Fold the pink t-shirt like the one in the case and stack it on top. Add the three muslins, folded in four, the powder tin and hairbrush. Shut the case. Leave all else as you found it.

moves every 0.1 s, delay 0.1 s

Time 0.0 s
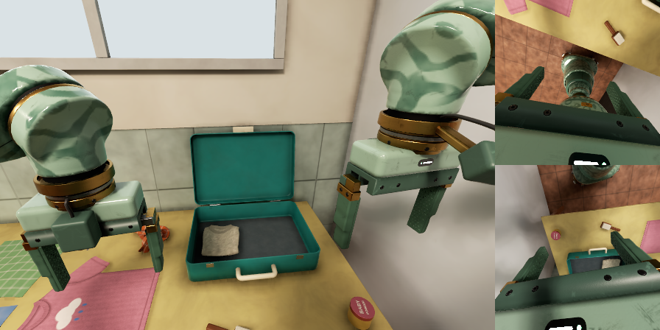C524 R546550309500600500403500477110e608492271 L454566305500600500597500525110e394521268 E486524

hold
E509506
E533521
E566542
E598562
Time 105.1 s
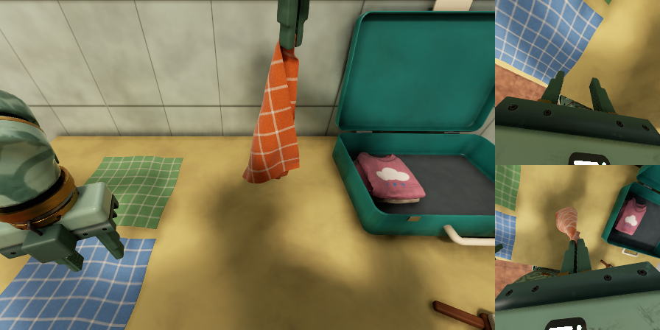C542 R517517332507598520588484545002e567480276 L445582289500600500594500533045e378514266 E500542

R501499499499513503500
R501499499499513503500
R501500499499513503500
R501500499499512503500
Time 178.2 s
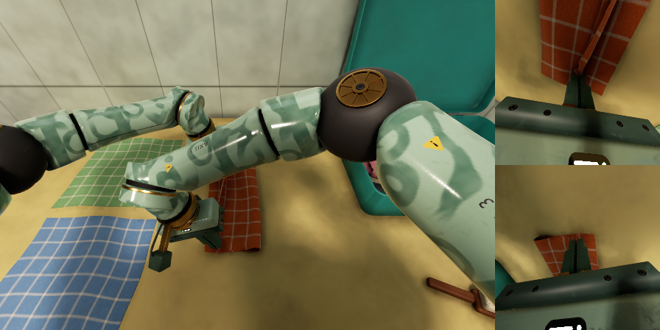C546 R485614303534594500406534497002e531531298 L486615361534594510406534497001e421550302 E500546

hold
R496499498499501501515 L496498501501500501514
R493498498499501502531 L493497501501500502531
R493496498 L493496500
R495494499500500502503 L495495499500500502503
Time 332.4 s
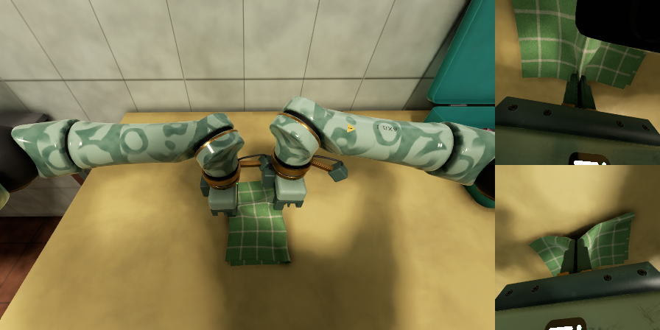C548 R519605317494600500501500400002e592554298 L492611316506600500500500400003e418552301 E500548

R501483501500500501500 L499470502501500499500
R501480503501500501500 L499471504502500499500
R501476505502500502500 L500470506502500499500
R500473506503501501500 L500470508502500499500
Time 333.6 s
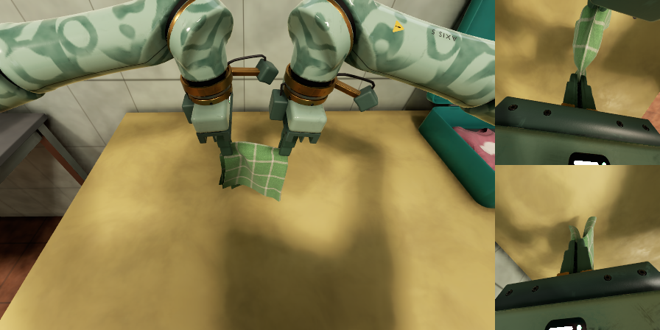C548 R520570329490599510499510401002e591533300 L492571329510599511501510401003e418527302 E500548

R499474517503500500500 L500474516503499500500
R499476516503500500500 L500476515503500500500
R500485510 L500485510
hold
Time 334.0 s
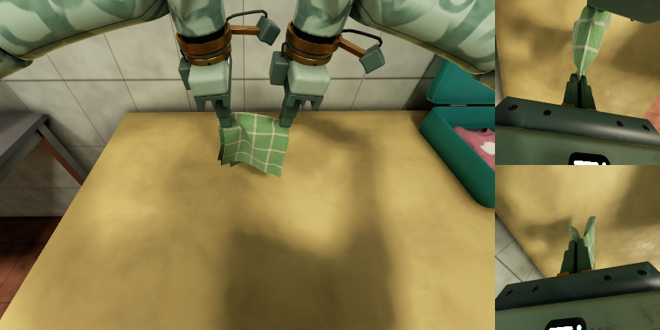C548 R520561335490599513499513401002e589526300 L492562335510599513502513401003e420521302 E500548

R500499500 L500500500501500500500
hold
R500499499 L500499499
hold
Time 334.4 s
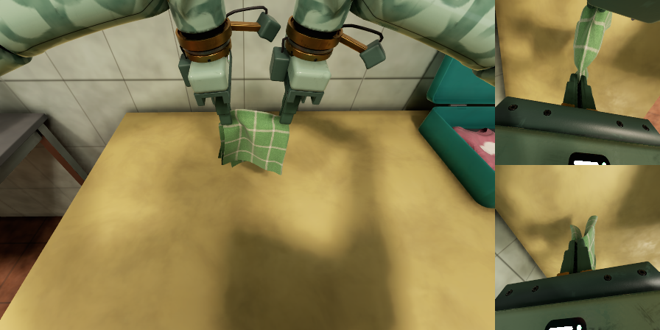C548 R520560335490599514499514401002e589526300 L492562335510598514502514401003e420521301 E500548

hold
hold
hold
hold
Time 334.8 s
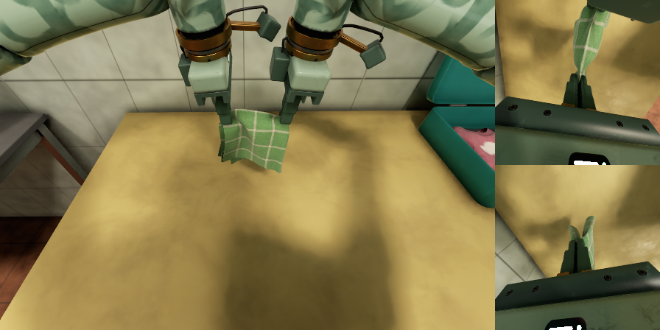C548 R520560335490599514499514401002e589526300 L492562335510598514502514401003e420521301 E500548

hold
hold
hold
hold
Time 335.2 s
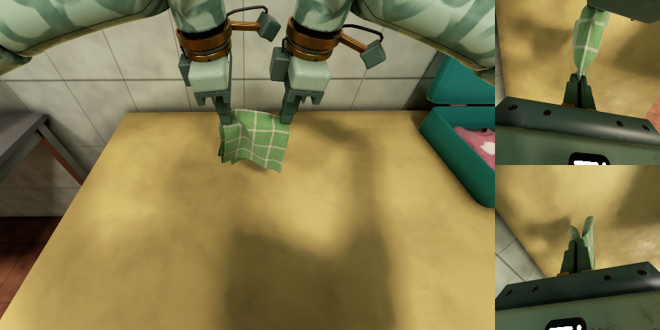C548 R520560335490599514499514401002e589526300 L492562335510598514502514401003e420521301 E500548

hold
hold
hold
hold
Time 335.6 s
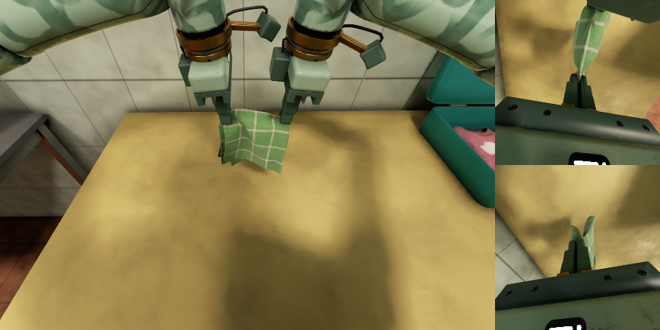C548 R520560335490599514499514401002e589526300 L492562335510598514502514401003e420521301 E500548

B500499500
B500496500
B500491500
B500486500
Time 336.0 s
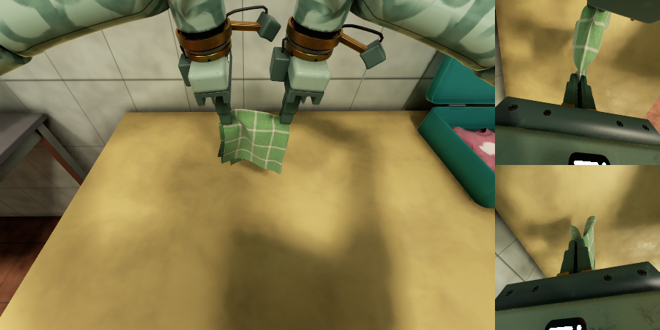C548 R520560335490599514499514401002e589526300 L492562335510598514502514401003e420521301 E500548

B500481500
B500477500
B500472500
B500467500
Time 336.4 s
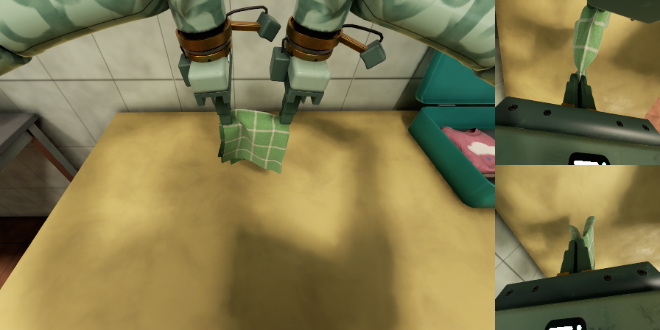C548 R520560335490599514499514401002e589526300 L492562335510598514502514401003e421521301 E500548

B500463500
B499460499
B499456500
B500452500
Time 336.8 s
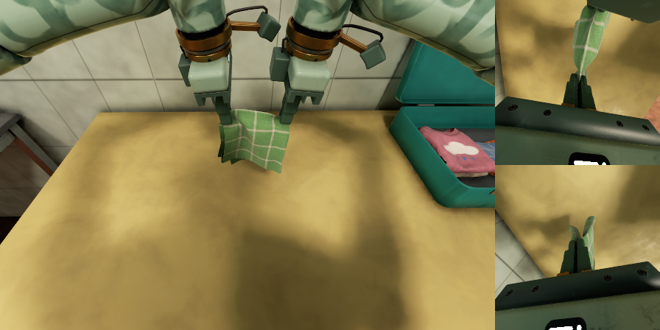C548 R520560335490599514499514401002e589526300 L492562335510598514502514401003e420521302 E500548

B500449499
B500446500
B500443500
B499441500
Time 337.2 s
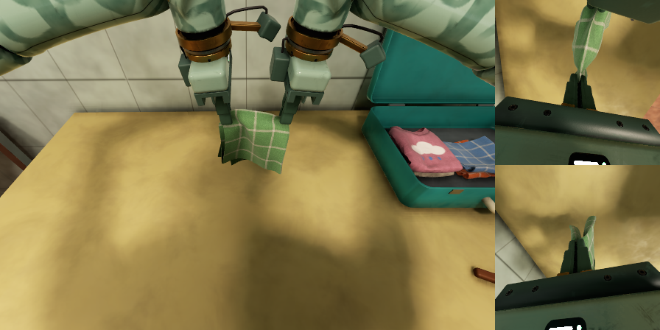C548 R520560335490599514499514401002e589526300 L492562335510598514502514401003e420521301 E500548

B499438500
B500436499
B500435499
B500435500
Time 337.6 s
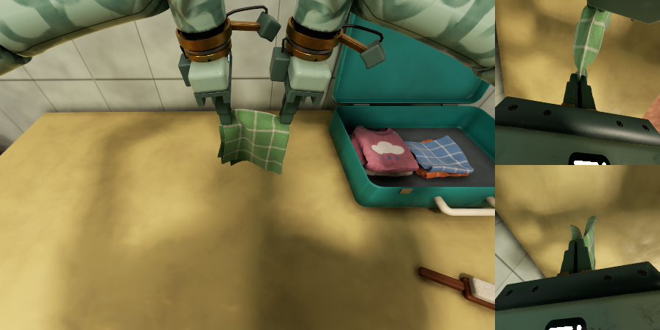C548 R520560335490599514499514401002e585526300 L492562335510598514502514401003e416521301 E500548

B500433500
B499433500
B499433500
B500433500
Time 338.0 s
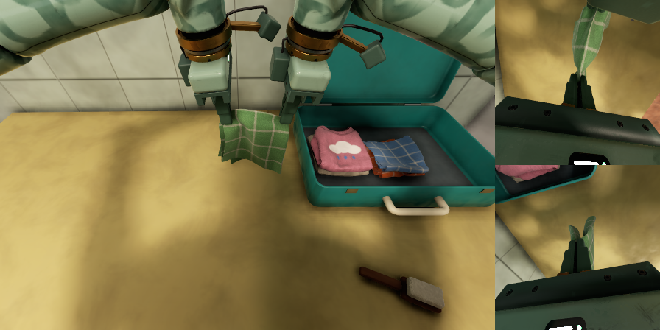C548 R520561335490599514499514401002e585526300 L492562335510598514502514401003e416521301 E500548

B500433500
B499436499
B499436499
B500438500
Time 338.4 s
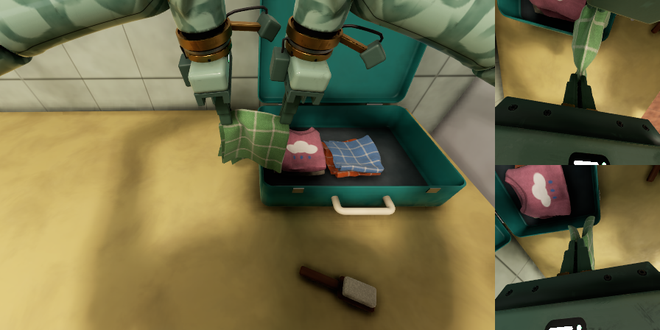C548 R520561335490599514499514401002e585526300 L492562335510598514502514401003e417521301 E500548

B500439500
B500443500
B500445500
B499449499
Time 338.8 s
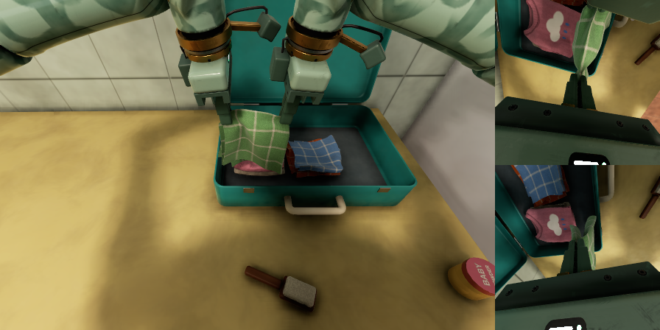C548 R520561335490599514499514401002e586526300 L492562335510598514502514401003e417521301 E500548

B499451500
B500455500
B500458500
B500462500
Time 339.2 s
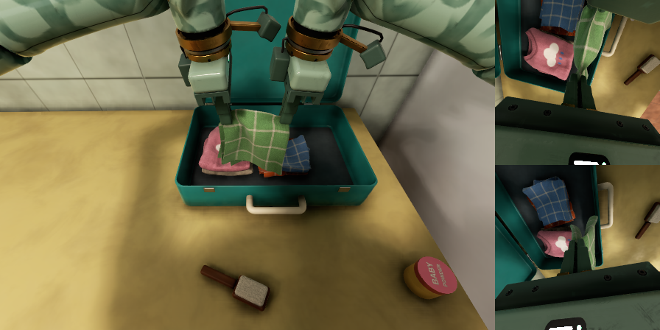C548 R520561335490599514499514401002e589526300 L492562335510598514502514401003e420521301 E500548

B500466500
B500471500
B500475500
B500480499
